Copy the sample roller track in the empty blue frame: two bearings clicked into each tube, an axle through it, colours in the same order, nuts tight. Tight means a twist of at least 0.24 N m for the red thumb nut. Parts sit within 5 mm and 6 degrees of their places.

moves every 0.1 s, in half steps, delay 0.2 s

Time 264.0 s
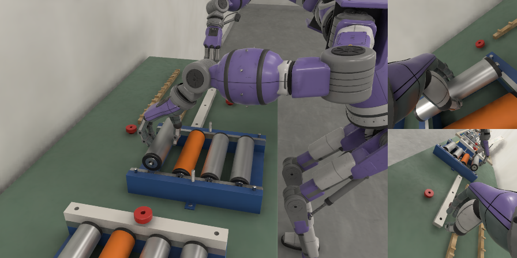C531 R523609553500600500480500402018t515531624i524563626m507564625r490540566e579539622 L484617429501600502597500478042t515482625i521426625m504425625r488426621e576558395

L501514502498500501500
L501512502
L501512502
L502510499
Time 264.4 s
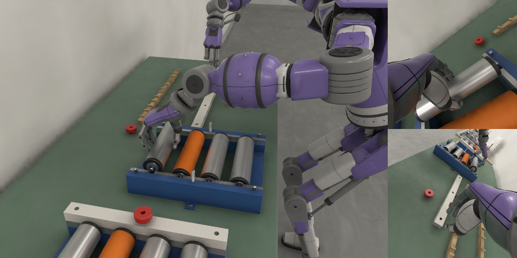C531 R523609553500600500480500402018t515531624i524563626m507564625r490540566e579539622 L484621429500600502597500478042t516482624i521425625m505425626r488426621e575558395

Lt500477494i499514497
hold
L500498500
hold
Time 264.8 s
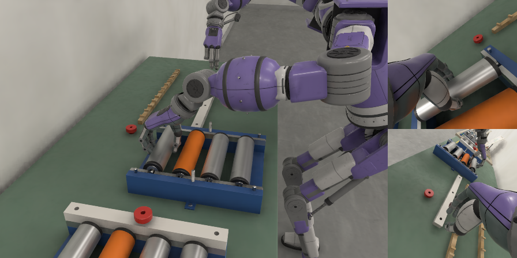C531 R523609553500600500480500402018t515531624i524563626m507564625r490540566e579539622 L484623429500600502597500478042t516482624i521425625m505425626r488426621e575559395

hold
L500502500
L500508500500502500500
L500512500
L500510500t500482497i500510498m500505499r501503500
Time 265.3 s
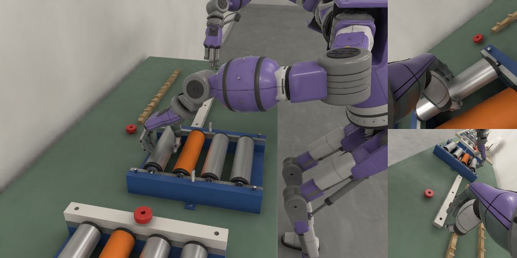C531 R523609553500600500480500402018t515531624i524563626m507564625r490540566e579539622 L484624429500600502597500477042t515482624i520425625m505425626r488426621e575559395

L500504500t500494500i500504500m500502500r500501500
Lt500501500i500499500m500499500r500499500
Lt500501500i500499500r500498500
Lt500501500i500498500m500498500r500498500
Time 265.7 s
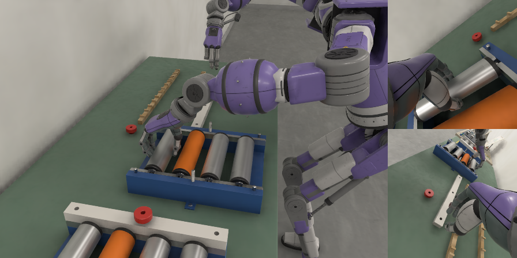C531 R523609553500600500480500402018t515531624i524563626m507564625r490540566e579539622 L484626429500600502597500477046t515485625i520423625m505424626r488424621e574559396

Lt500502500i500498500m500497500r500497500
Lt500505500i500495500m500495500r500495500
Lt500504500
Lt500502500r500497500
hold
L500498500t500496500i501503500m499503500r500503500
